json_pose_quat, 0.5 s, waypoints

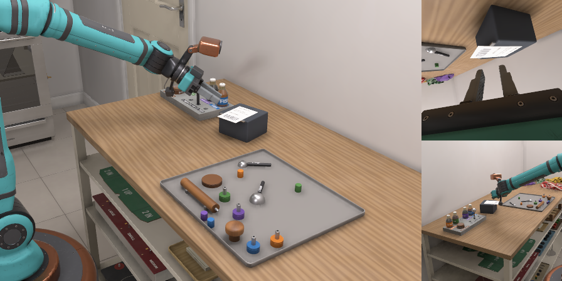R 728 98 133, 75 -37 -54, 44 90 0, 28. Base. Camera 275 -1255 680, 28 86 -44, 95 -30 0
{"arm": {"position": [0.728, 0.098, 0.133], "rotation": [0.466, 0.200, 0.855, -0.109], "gripper": 0.028}, "base": [0.000, 0.000, 0.000]}

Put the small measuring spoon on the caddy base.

{"arm": {"position": [0.759, -0.128, 0.085], "rotation": [0.431, 0.157, 0.885, -0.077]}}
